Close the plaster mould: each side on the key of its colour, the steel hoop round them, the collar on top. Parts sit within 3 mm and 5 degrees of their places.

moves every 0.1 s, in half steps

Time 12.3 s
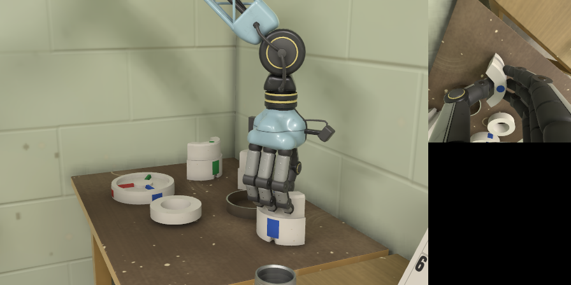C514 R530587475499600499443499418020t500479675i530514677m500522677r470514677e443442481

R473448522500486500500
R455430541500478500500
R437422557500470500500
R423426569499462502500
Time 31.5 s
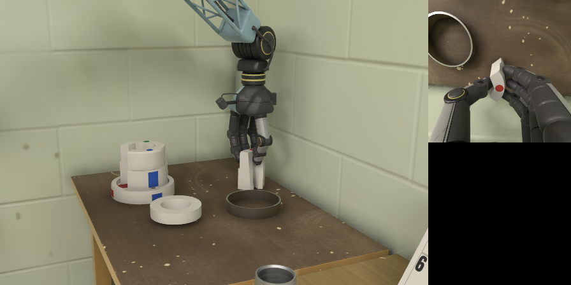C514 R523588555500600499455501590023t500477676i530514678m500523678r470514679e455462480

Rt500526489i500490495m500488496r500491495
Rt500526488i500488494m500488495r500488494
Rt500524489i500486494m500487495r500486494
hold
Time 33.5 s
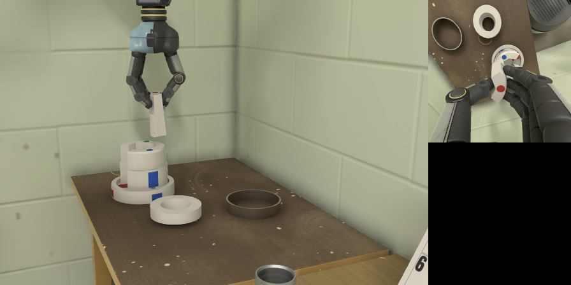C514 R462549543499600499400499495018t500480675i530514678m500522678r470514678e431413455

R392500478500440503500
R408506481500450503500
R432512487500464503500
R458516492500476503500
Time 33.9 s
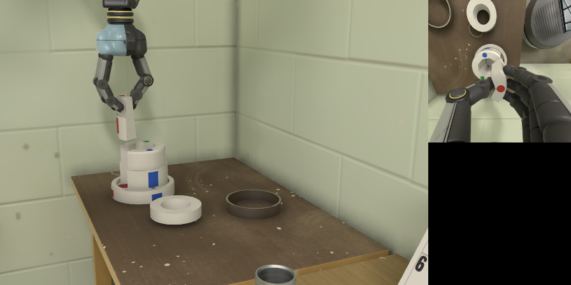C514 R445551539498600499407498464018t500480675i530514678m500522678r470514678e427408451

R478512495500488503500
hold
hold
hold
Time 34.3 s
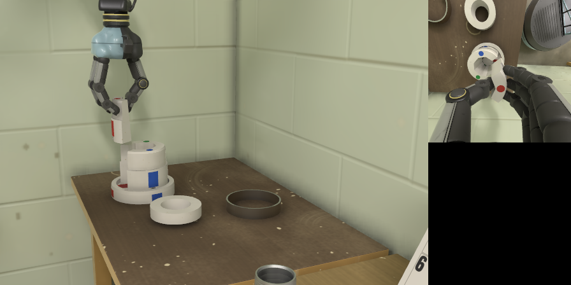C514 R443552539498600499408497461018t500480675i530514678m500522678r470514678e427409451

R497514500
R497532500
R497556500
R500570500
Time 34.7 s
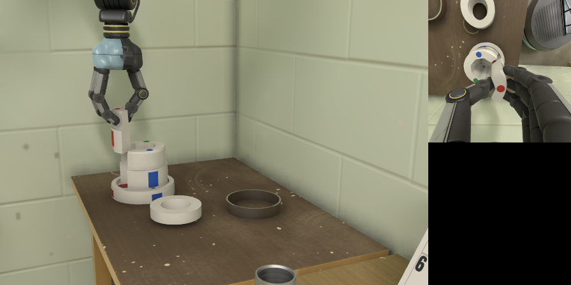C514 R443560539497600499408497461018t500480675i530514678m500522678r470514678e430412453

R500572500
R502566501
R504552501
R506542502e519526518
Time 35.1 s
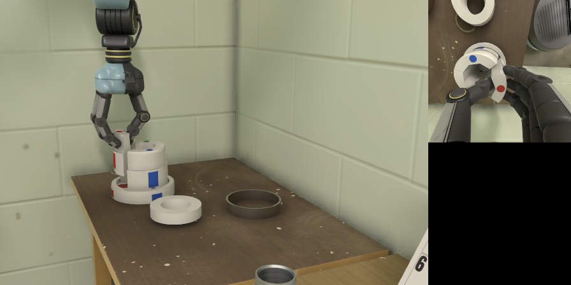C514 R443573539497600499408497461018t500480675i530514678m500522678r470514678e435419460

R506532502e517522514
R504526501e513518513
R504520501e507514511
R502516501e505512509
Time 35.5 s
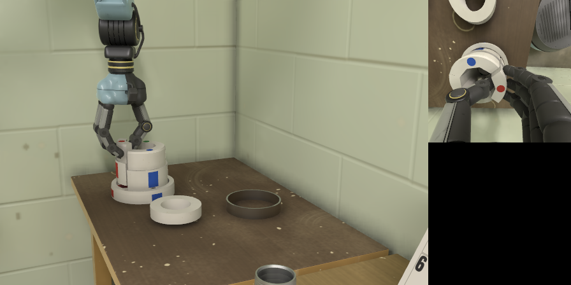C514 R444578539497600499408497461018t500480675i530514678m500522678r470514678e438422462

R502514501
R500512500
R500512500
R500512500
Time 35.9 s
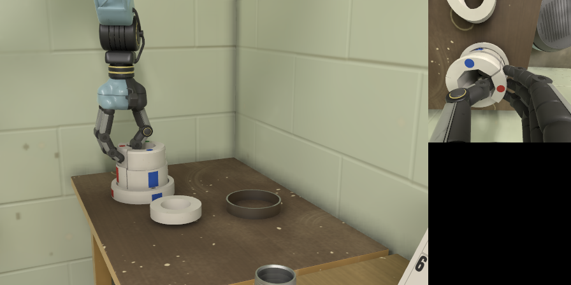C514 R444581539497600499408497461018t500480675i530514678m500522678r470514678e439424463

R500510500
R500506500
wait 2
Rt500512496i500493498m500493498r500493498
Rt500499500i500499500m500499500r500499500
R500500500i500501500m500501500r500501500
hold
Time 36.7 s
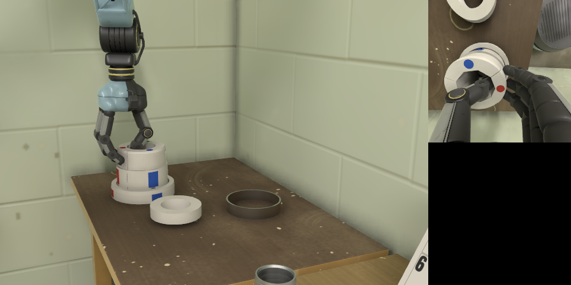C514 R444582539498600499408497461022t500478675i530515678m500523678r470515678e439425464

Rt500500499i500501500m500501500r500501500
Rt500499500i500501500m500501500r500501500
Rt500495500i500505500m500505500r500505500
Rt500490501i500514500m500509500r500514500
R498496499t500489500i500514500
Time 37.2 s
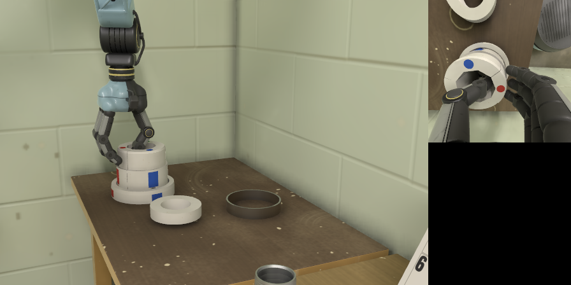C514 R444582539497600499408497461034t500472676i530524678m500529678r470524678e439425464

R498488499t500494500i500509500m500505500r500509500
R501470498500502500500m500501500
R504450498m500498500
R514438496500502500500t500496500i500504500m500502500r500504500
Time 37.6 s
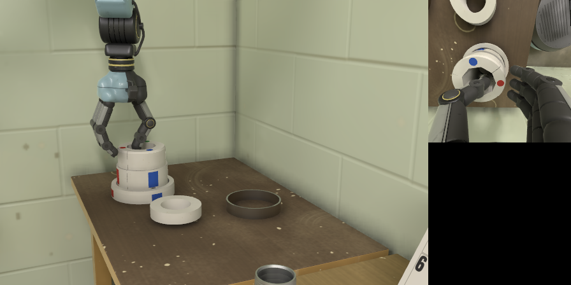C514 R445575539498600499408497461040t500468676i530530678m500531678r470529678e437422461

R531438489500504500500t500493500i500507500m500506500r500508500
R558450482500508500500t500490500i500510500m500510500r500510500
R584468475500510500500t500488500i500511500m500511500r500511500
R604486468500512500500t500488500i500512500m500512500r500512500
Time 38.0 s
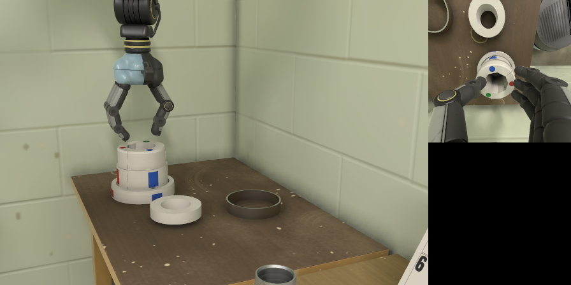C514 R458566535498600499406498467060t500458676i530540678m500541678r470540678e437418453

R618496464498516499500t500487500i500512500m500512500r500512500
R625502461500516497500t500487500i500512500m500512500r500512500
R627510463500516497500t500487500i500512500m500512500r500512500
R625524461501516498500t500487500i500512500m500512500r500512500
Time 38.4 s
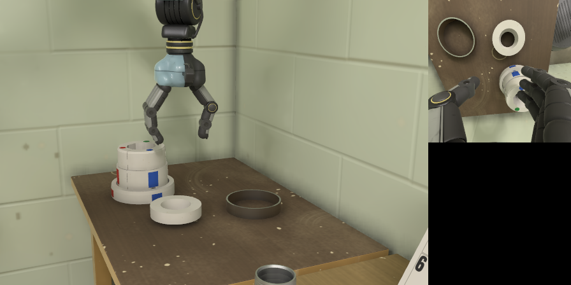C514 R483567528498600499403498477089t500444676i530555678m500556678r470555678e444423447

R624542463501516498500t500487500i500512500m500512500r500512500
R622558462500516497500t500487500i500512500m500512500r500512500
R617572465500516497500t500487500i500512500m500512500r500512500
R607578468501516496500t500488500i500512500m500512500r500512500
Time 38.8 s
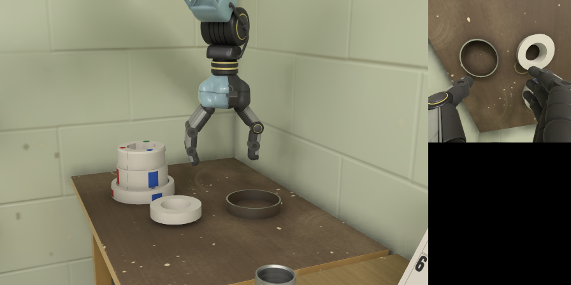C514 R507579521498600499401498488118t500429676i530569679m500570679r470569679e455437445

R594574472502512497500t500488500i500512500m500511500r500511500
R574560477501510496500r500508500e537564496
R550540486500506497500t500493500e524546496
R526522493500504497500t500497500e511524499
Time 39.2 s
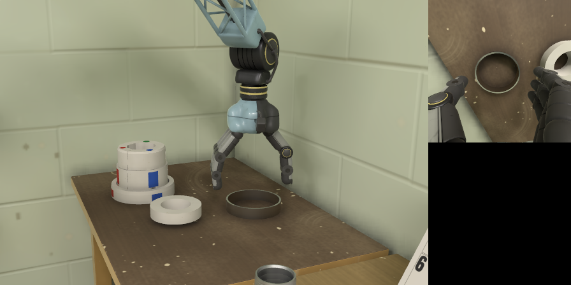C514 R521590516499600500400499494137t500419676i530579679m500579679r470579679e463450444

R508508499e503506502
Re500500503
hold
hold
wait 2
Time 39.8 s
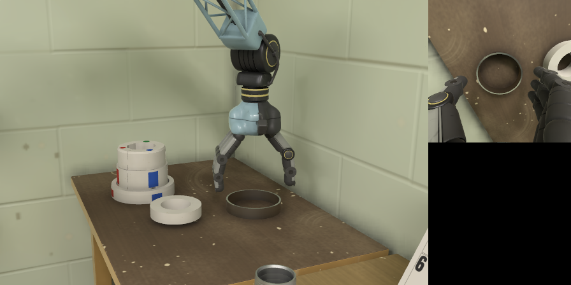C514 R521591516500600500400500495138t500418676i530579679m500579679r470579679e463451444

R498508503
R498516506499500502500
R498532506
R500542503t500503500m500499500
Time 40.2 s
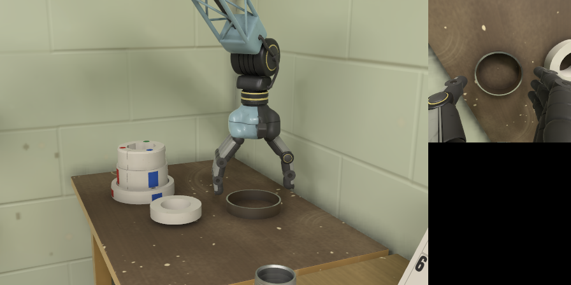C514 R521594517499600499400499495138t500418676i530579679m500579679r470579679e464454445

R498546499t500507500i500496500m500496500r500496500
R498538499t500510500i500493500m500493500r500493500
R500526500t500510500i500490500m500490500r500490500
R500516500t500506500i500490499m500490499r500490499
